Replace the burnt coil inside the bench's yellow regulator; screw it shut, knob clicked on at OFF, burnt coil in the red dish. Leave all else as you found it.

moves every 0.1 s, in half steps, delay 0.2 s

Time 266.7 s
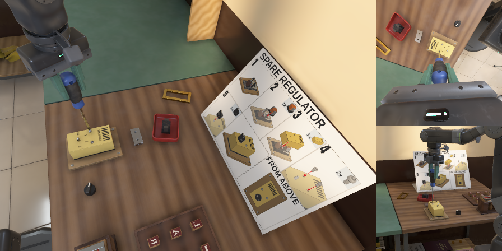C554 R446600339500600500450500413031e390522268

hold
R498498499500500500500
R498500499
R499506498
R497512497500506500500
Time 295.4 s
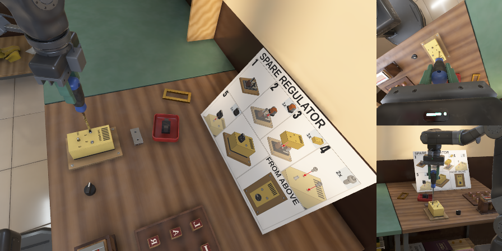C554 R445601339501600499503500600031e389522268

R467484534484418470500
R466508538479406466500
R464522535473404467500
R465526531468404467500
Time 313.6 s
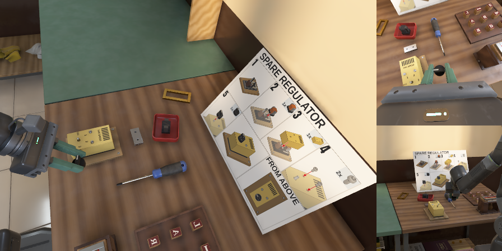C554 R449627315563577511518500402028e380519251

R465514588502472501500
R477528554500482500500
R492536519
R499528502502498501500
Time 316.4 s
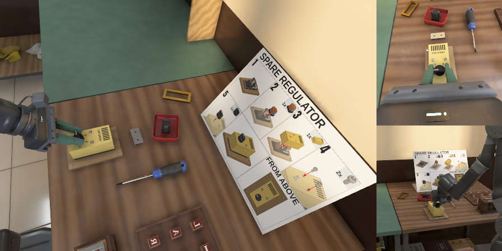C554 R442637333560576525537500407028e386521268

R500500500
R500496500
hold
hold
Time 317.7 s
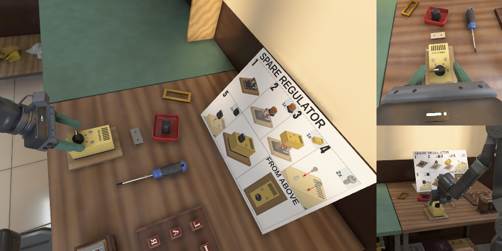C554 R442637333560576524537500407070e385521267

R489472495
R481450492
R474436490
R463428485
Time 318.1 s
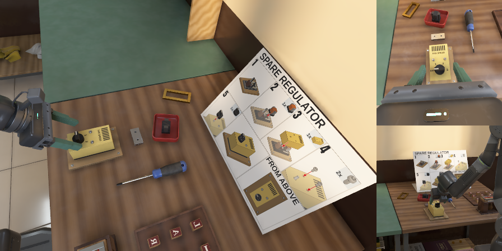C554 R440631332560576524537500407070e382520260

R455426482
R448424478
R446426479
R455444482
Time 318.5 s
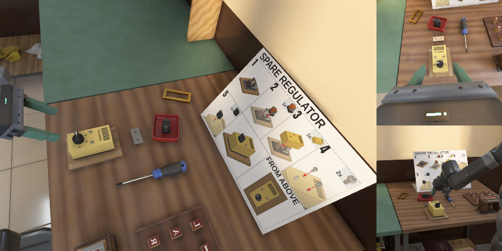C554 R430615328560576524538500407070e377519241

R470464489
R487482496
R496494499
hold
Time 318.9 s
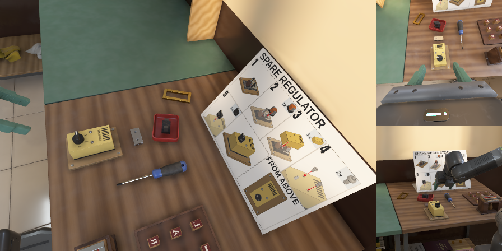C554 R423606325560576524538500407070e378520231

hold
hold
hold
R499500502
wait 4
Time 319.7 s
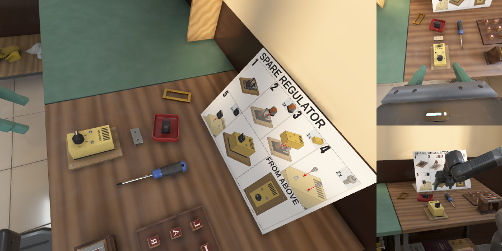C554 R423606325560576524537500407070e378520231

hold
hold
hold
hold
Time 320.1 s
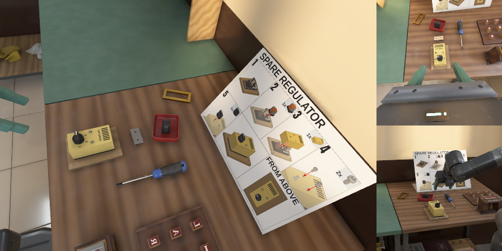C554 R423606325560576524537500407070e378520231

hold
hold
hold
hold
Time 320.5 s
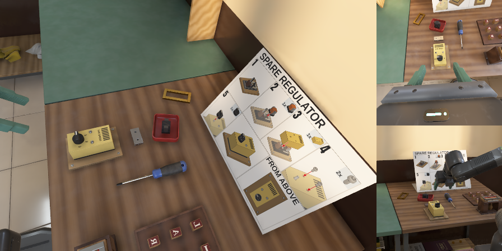C554 R423606325560576524537500407070e378520231

done
